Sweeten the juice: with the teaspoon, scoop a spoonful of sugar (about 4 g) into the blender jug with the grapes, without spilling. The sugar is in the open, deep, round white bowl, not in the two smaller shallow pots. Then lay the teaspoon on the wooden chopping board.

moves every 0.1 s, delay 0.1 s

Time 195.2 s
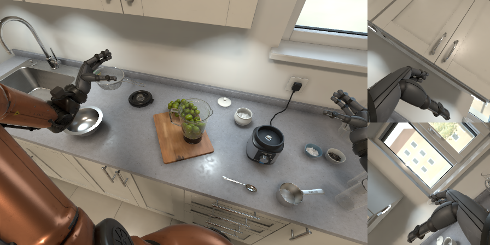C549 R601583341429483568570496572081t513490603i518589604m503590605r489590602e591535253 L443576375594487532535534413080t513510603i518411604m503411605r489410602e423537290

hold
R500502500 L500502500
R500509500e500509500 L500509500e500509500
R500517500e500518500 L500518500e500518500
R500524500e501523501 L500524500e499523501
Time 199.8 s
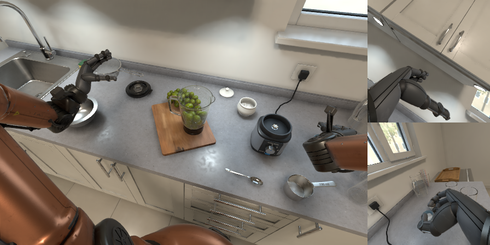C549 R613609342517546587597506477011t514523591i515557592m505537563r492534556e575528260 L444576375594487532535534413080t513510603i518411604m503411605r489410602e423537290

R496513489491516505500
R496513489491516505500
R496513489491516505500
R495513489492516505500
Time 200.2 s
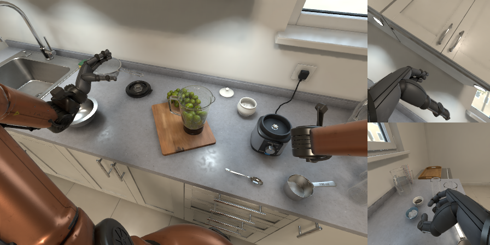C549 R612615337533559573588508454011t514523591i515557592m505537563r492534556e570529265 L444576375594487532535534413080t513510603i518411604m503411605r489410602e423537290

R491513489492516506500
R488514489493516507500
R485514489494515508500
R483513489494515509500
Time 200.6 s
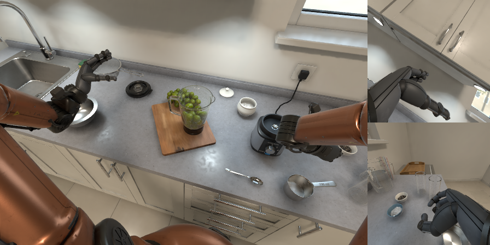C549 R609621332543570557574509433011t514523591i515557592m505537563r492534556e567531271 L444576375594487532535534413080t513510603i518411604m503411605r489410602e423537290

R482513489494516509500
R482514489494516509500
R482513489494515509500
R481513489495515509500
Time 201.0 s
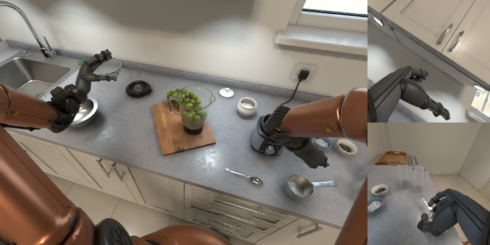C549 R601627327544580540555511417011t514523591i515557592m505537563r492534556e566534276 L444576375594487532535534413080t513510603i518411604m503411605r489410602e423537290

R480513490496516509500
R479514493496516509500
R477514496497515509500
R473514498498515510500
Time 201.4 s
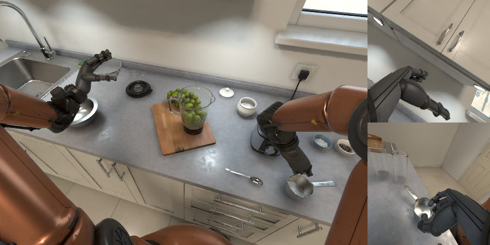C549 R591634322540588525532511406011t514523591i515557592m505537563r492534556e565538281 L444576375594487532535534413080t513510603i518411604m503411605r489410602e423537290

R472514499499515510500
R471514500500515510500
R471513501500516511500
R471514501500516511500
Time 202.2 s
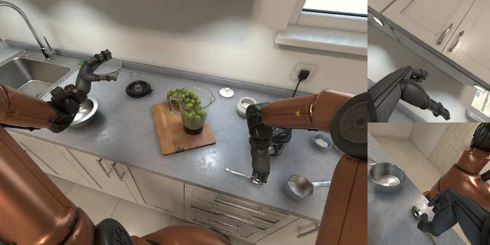C549 R567646322521597510486513402011t514523591i515557592m505537563r492534556e570548289 L444576375594487532535534413080t513510603i518411604m503411605r489410602e423537290

R473515507503515510500e519518505
R476514507503513509500e516517504
R482510506502509506500e512513503
R491504503501505503500
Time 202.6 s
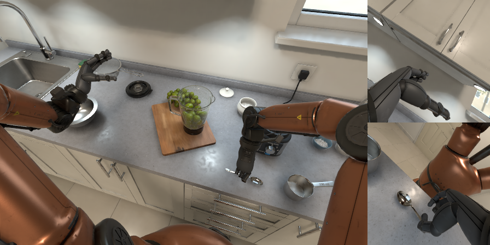C549 R554653325508599510462512408011t514523591i515557592m505537563r492534556e578556291 L444576375594487532535534413080t513510603i518411604m503411605r489410602e423537290

hold
hold
R497502501501501501500
R495504502501503502500e505505500
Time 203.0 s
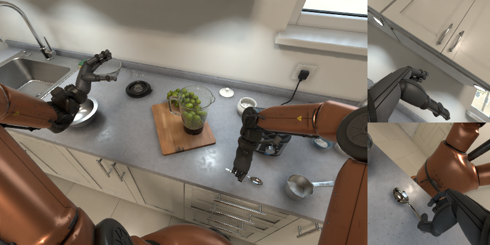C549 R552654326507599510459512410011t514523591i515557592m505537563r492534556e579557292 L444576375594487532535534413080t513510603i518411604m503411605r489410602e423537290

R496502501e505505500
hold
hold
hold
R501503502500501500500
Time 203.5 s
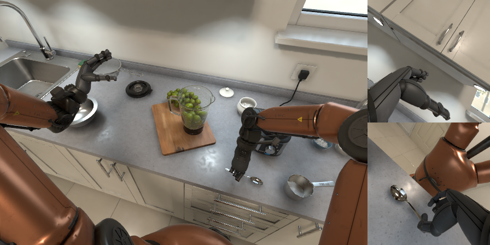C549 R551654326506599511456512411011t514523591i515557592m505537563r492534556e581559292 L444576375594487532535534413080t513510603i518411604m503411605r489410602e423537290

R502507503e505509503
R502511504500501500500e509514503
R502512504500502500500e510516503
R502510503e508513502
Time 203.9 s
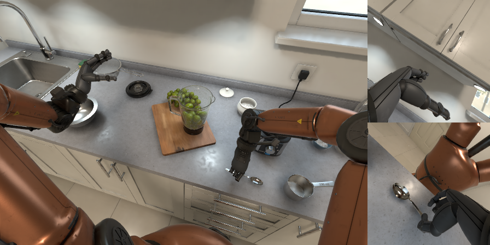C549 R551657328506599511455512411011t514523591i515557592m505537563r492534556e582562293 L444576375594487532535534413080t513510603i518411604m503411605r489410602e423537290

R501506501e506508501
hold
hold
hold
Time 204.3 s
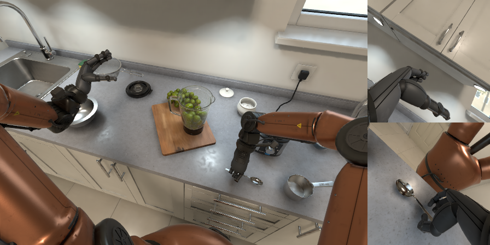C549 R552661328506599510454512412011t514523591i515557592m505537563r492534556e585567294 L444576375594487532535534413080t513510603i518411604m503411605r489410602e423537290

R500501500
R500503500e503505500
R500504499e505507500
R500504499e505507500
R500504500e503506501
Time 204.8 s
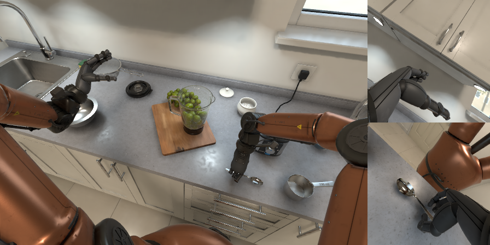C549 R552661328506599511454512412011t514523591i515557592m505537563r492534556e586568294 L444576375594487532535534413080t513510603i518411604m503411605r489410602e423537290

R500505500
R500505500
R500500500
hold
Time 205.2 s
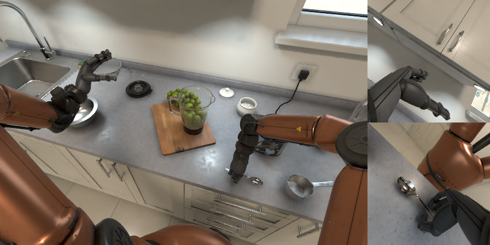C549 R552663328506599510454512412011t514523591i515556591m505537563r492534556e587570294 L444576375594487532535534413080t513510603i518411604m503411605r489410602e423537290

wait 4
Rt500501500i499499500
Rt500505500i500495500
hold
Ri501495500
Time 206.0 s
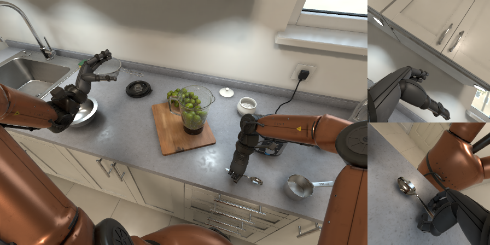C549 R552663328506599511454512412009t514524591i514555592m505537563r492534556e587570294 L444576375594487532535534413080t513510603i518411604m503411605r489410602e423537290

Ri501495500
Ri500495500
Rt500496500i500495500
Ri500495500
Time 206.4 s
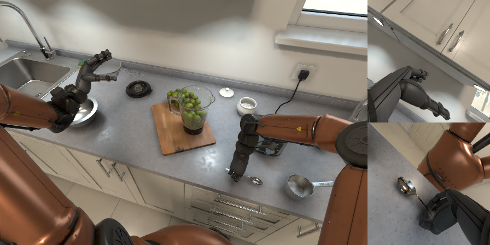C549 R552663328506599511454512412002t514528591i515549592m505537563r492534556e587570294 L444576375594487532535534413080t513510603i518411604m503411605r489410602e423537290

Ri501495500
Rt500502499i500499499r500500499
Rt501506498i501497498m500500498r500500498
Rt500505500i500498500m499500500r500500499
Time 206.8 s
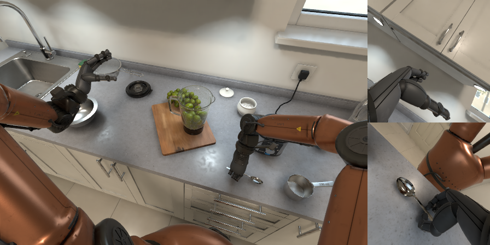C549 R552663328506599511454512412003t514524591i516544592m505536563r492534556e587570294 L444576375594487532535534413080t513510603i518411604m503411605r489410602e423537290

Rt500505500i500498500m499500500
Rt500501500i500499500m500500501
Rt501503498i501497497m500500498r500500499
Rt501504498i501496497r500500497
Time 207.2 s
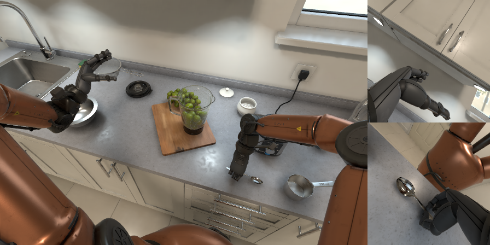C549 R552663329506599511454512412000t514528591i516544592m505536562r492534555e587570294 L444576375594487532535534413080t513510603i518411604m503411605r489410602e423537290

R500501500t501506498i501495497m500500497
Rt500504499i500496499m500500497
Rr500500498
Rm500500497r500500498
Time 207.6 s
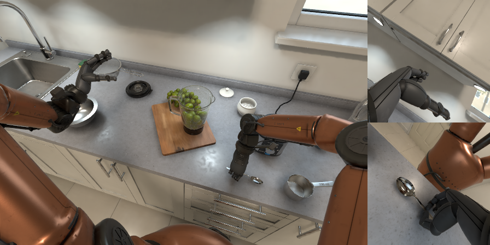C549 R552663329506599511454512412000t515529590i516543591m505537559r492534552e587570294 L444576375594487532535534413080t513510603i518411604m503411605r489410602e423537290

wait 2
Rm500501498r500501499
hold
R500500500
hold
R500501500
hold
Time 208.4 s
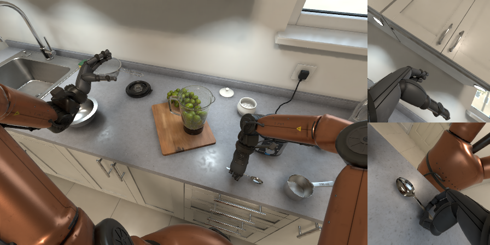C549 R552663329506599511454512412000t514529590i516543591m505537555r492535550e587570294 L444576375594487532535534413080t513510603i518411604m503411605r489410602e423537290

hold
hold
Rm500499501r500500501
Rm500499502
hold
Rm500500502r500500501
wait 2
Rt500502499i500498499
R500500500t500499500i500499500m500500499
R500499500t500498500i500502500
Rt500496500i499504500
R501499499t500491501i499513500m500500502r500500501
Rt500493501m500500502r500499502
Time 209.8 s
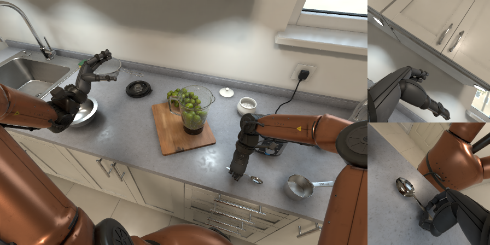C549 R552663328506599511454512412003t514526590i516545592m505537557r492535551e587570294 L444576375594487532535534413080t513510603i518411604m503411605r489410602e423537290

R502500499t500499500i499508500m500501503r500499503
R502500499m500500504r500499503
R501500499
R500501500r500500502
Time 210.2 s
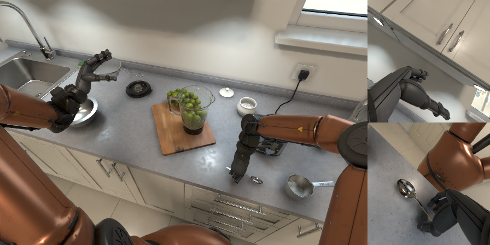C549 R552663328506599511454512412011t514522591i515555592m505537560r492534554e587570294 L444576375594487532535534413080t513510603i518411604m503411605r489410602e423537290

R500501500m500500501
hold
hold
Rt500505500i500495500
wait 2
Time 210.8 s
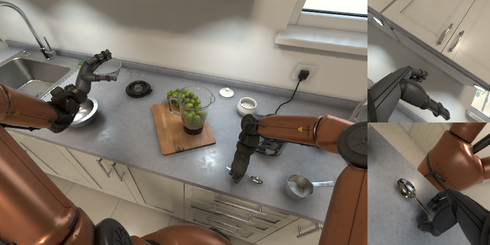C549 R552663328506599511454512412009t514524591i514555592m505536562r492534556e587570294 L444576375594487532535534413080t513510603i518411604m503411605r489410602e423537290

Ri500495500
Ri500495500
Rt500496500i501495500
Ri501495500
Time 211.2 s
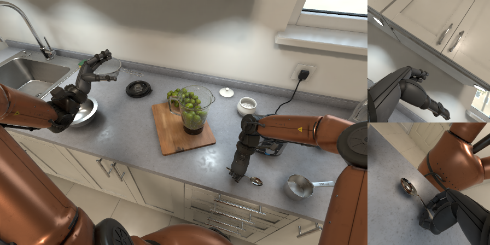C549 R552663328506599511454512412002t514528591i515549592m505536562r492534556e587570294 L444576375594487532535534413080t513510603i518411604m503411605r489410602e423537290

Ri501495500
Rt500503499i500499499r500500499
Rt500504500i500498500r500499500
R500501500t500505500i500499500r500499500
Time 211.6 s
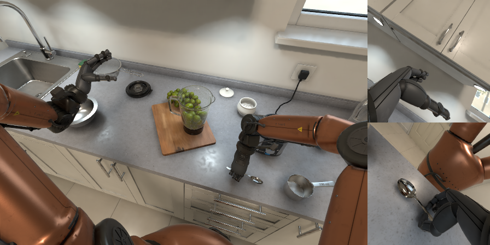C549 R552663328506599511454512412002t514525591i516544592m505537562r492534556e587570294 L444576375594487532535534413080t513510603i518411604m503411605r489410602e423537290

Rt501500500i500499500
Rt500502499i500498498r500501499
Rt501504498i501496497m500500497r500500498
R500501499r500500497
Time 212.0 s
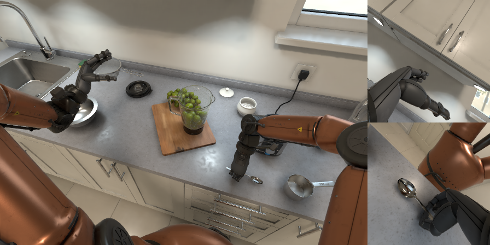C549 R552663328506599511454512412000t514527590i516543591m505537562r492534555e587570294 L444576375594487532535534413080t513510603i518411604m503411605r489410602e423537290

Rt501506498i501495498
Rm500500497r500500498
Rr500500498
R500501500m500500497r500500498
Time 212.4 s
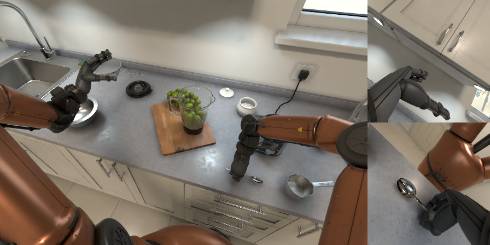C549 R552664328506599511454512412000t515528590i517542591m505537558r492533552e587570294 L444576375594487532535534413080t513510603i518411604m503411605r489410602e423537290

Ri500496498m500500497r500500498
R500500500
Rt501505498m500500498r500501498
hold
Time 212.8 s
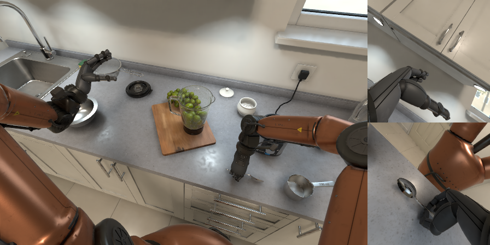C549 R552664328506599511454512412000t515530590i516541591m505537555r492534549e587570294 L444576375594487532535534413080t513510603i518411604m503411605r489410602e423537290

Rm500501498r500501498
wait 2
Rt501508497i502494496r500501499
Rt501511495i502491494
hold
Ri502490494r500501500
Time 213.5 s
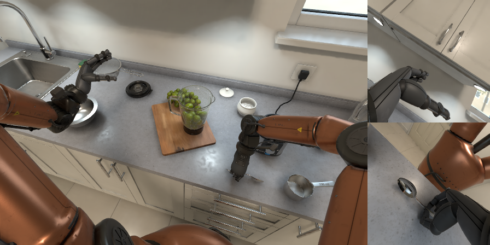C549 R552664328506599511454512412000t515531590i516541590m505538553r492535548e587570294 L444576375594487532535534413080t513510603i518411604m503411605r489410602e423537290

Rt502510495
hold
hold
hold
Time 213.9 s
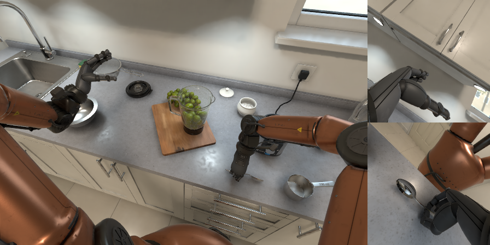C549 R552664328506599511454512412000t514531589i517541591m505538553r492536547e587570294 L444576375594487532535534413080t513510603i518411604m503411605r489410602e423537290

R500499500
hold
R500498500
R500496500
R500495500
R500493499
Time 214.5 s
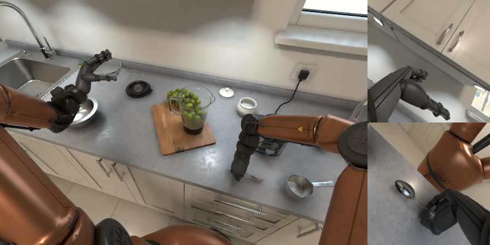C549 R552663328506599511454512412000t514531590i516541591m505538553r492536547e587570294 L444576375594487532535534413080t513510603i518411604m503411605r489410602e423537290

R500492499e504499497
R500490500t502511495i502493494r500500499e506500496
R500488500e505498496
R500488500
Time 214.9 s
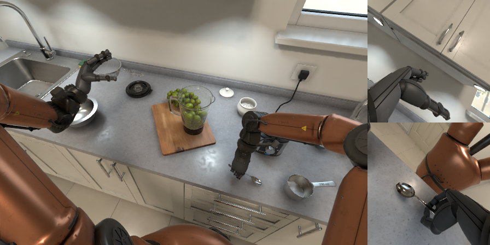C549 R552659328506599511454512412000t514533590i517540591m505538553r492536547e589569293 L444576375594487532535534413080t513510603i518411604m503411605r489410602e423537290

R500491499i502492494
R500495499
hold
hold
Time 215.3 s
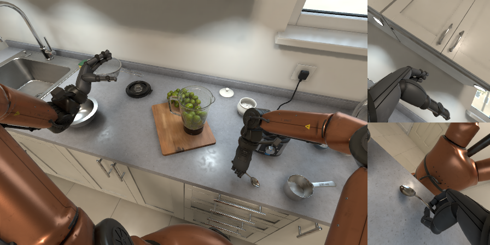C549 R552656328506599511454512412000t514533590i516540591m505538553r492536546e589567291 L444576375594487532535534413080t513510603i518411604m503411605r489410602e423537290

R500502500t501507496i501494496m500501498r500501499
R500505500t501501499i500500499
R500508500t501500500i500501500m500500501r500500501
R500510499m500499503r500499503
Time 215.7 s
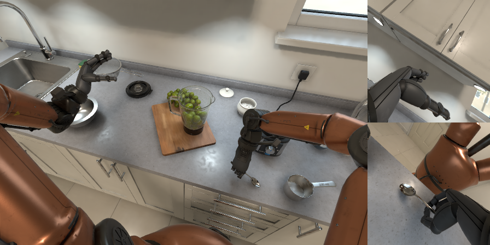C549 R552657328506599511454512412000t514533590i517541591m505539551r492537546e589568292 L444576375594487532535534413080t513510603i518411604m503411605r489410602e423537290

R500511499t501500499m500499504r500498504
R500511499m500499503
R500508500t500501499m500499503r500499502
R500506500i500499499
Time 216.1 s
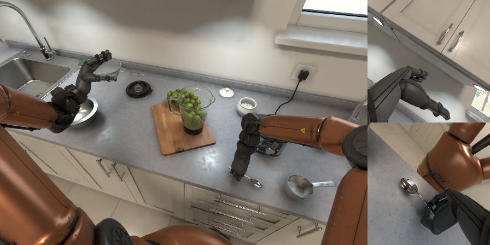C549 R552662328506599511454512412000t514532589i516542591m505537555r492535550e589571293 L444576375594487532535534413080t513510603i518411604m503411605r489410602e423537290

Rt501505498i501495497r500500501
Rt502509495i502492494m500500499r500500499
Rt501505498i501496497m500500497r500501498
Rt501501500i500499500
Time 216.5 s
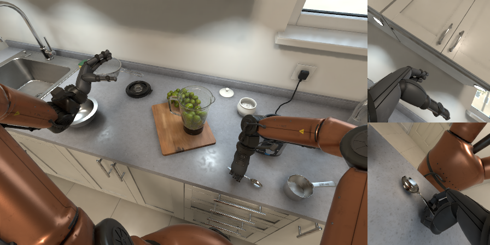C549 R552663328506599511454512412000t514533589i517541591m505537556r492535550e589572293 L444576375594487532535534413080t513510603i518411604m503411605r489410602e423537290

Ri500499500
Rt500498501i498503501m500500502r500499501
Rt500492502i498510501m500500505r500499504
Rt500490502i498514501m500500507r500498506
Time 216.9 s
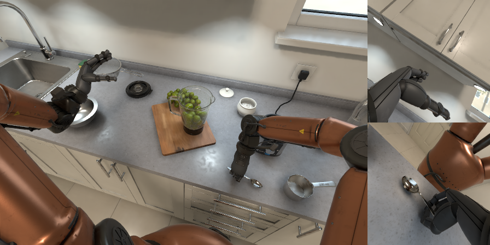C549 R552663328506599511454512412000t514532590i517543591m505536555r492535549e589572293 L444576375594487532535534413080t513510603i518411604m503411605r489410602e423537290

Rt500491501i498513500r500499506
Rt500495500m500500504
hold
Rt500500499i499500500
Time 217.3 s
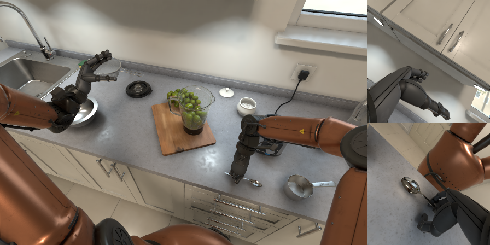C549 R552663328506599511454512412011t514522591i514557592m505536562r492534555e589572293 L444576375594487532535534413080t513510603i518411604m503411605r489410602e423537290

Ri500499500
hold
hold
hold
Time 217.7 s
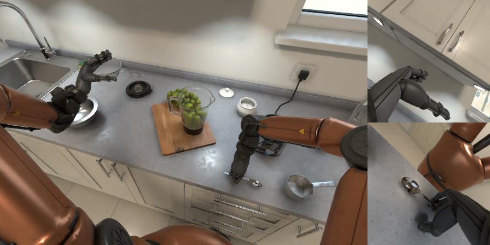C549 R552663328506599511454512412011t514523590i514556592m505536562r492534556e589572293 L444576375594487532535534413080t513510603i518411604m503411605r489410602e423537290

R500499500
R500498500
hold
hold
hold
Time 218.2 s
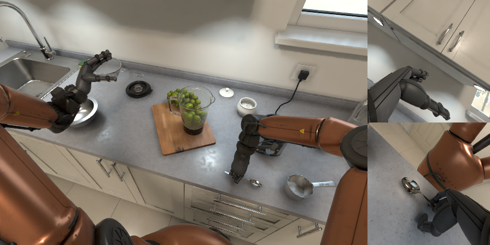C549 R552663328506599511454512412011t514523590i514556592m505536562r492534556e589571293 L444576375594487532535534413080t513510603i518411604m503411605r489410602e423537290

R501498500t499489501i499512500
R501497501t498485502i498515501
R501497502t499487502
R501497502i499506501
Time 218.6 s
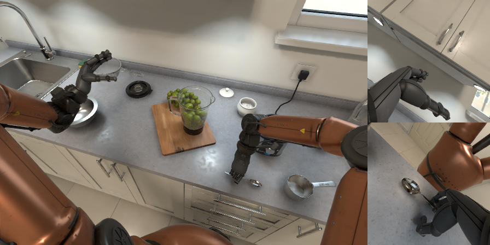C549 R552662328506599511454512412018t514518591i514562592m505536562r492534556e589571293 L444576375594487532535534413080t513510603i518411604m503411605r489410602e423537290

R501496502
R501496502t500499500
R501497501
R501498501
